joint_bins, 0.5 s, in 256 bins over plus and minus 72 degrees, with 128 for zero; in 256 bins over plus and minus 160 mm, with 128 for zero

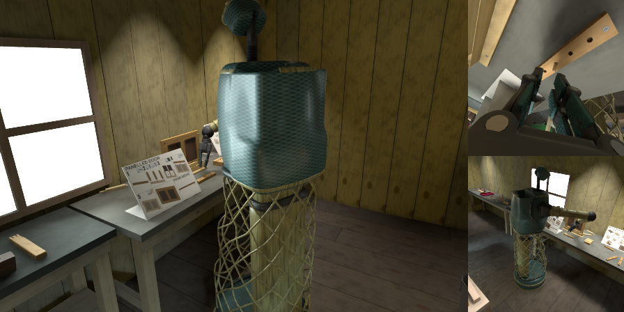R joints 90 34 59 98 117 48 85, 663 -40 109, -26 39 -88, -65 -75 -13, 22. Torso joints 818. Base. Camera -1017 830 738, 79 -53 -29, -57 -82 -4

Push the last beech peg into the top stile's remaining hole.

119 127 134 119 148 138 126 50 128 128 128 128
